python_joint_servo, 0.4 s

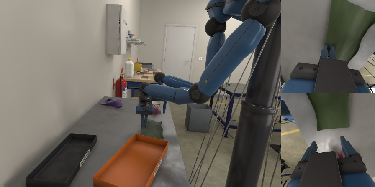R joints 4 -9 114 0 -105 -93, 374 -238 72, 0 0 -100, 100 -3 0, 80. L joints -39 22 68 1 -91 -53, 453 -90 29, -3 0 -100, -100 3 3, 8. Torso joints 800. Base. Camera 442 892 469, 4 -97 -24, -100 -6 5
right.servo_j([0.077, -0.163, 1.991, 0.001, -1.826, -1.622])
right.gripper.move(0.080)
left.servo_j([-0.677, 0.382, 1.180, 0.018, -1.581, -0.919])
left.gripper.move(0.008)
torso.move(0.800)
base.move(0.000, 0.000, 0.000)

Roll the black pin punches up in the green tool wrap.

right.servo_j([0.078, -0.159, 1.986, 0.002, -1.826, -1.622])
left.servo_j([-0.653, 0.446, 1.058, 0.041, -1.561, -0.945])
left.gripper.move(0.009)
